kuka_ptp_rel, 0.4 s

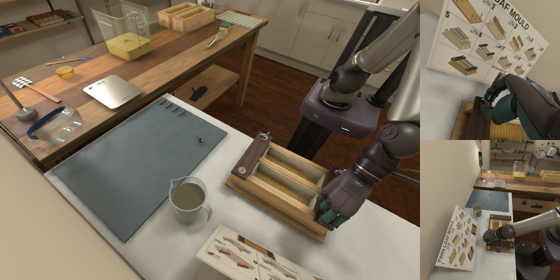R joints -31 27 -19 100 -24 23 49, 594 115 119, 0 0 -100, 98 -22 0, 17, tips 14 29 125, 23 61 125, 6 61 125, -10 43 56, -22 42 51. Torso joints 662. Base. Camera 946 -46 625, -55 -35 -76, -59 81 5

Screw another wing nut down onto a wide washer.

PTP_REL {A1 3.26, A2 2.81, A3 3.56, A4 -5.06, A5 1.94, A6 1.06, A7 -4.36}
GRIP(38.8)
SET_thumb({thumb_x 0.9, thumb_y -5.6, thumb_z 0.2})
SET_index({index_x -0.2, index_y 7.2, index_z -0.2})
SET_middle({middle_x 0.0, middle_y 7.4, middle_z -0.2})
SET_ring({ring_x 0.1, ring_y -1.6, ring_z 7.8})
SET_little({little_x 1.0, little_y -1.5, little_z 7.0})
SET_base({forward -0.1, left -0.1, turn_left -0.04})
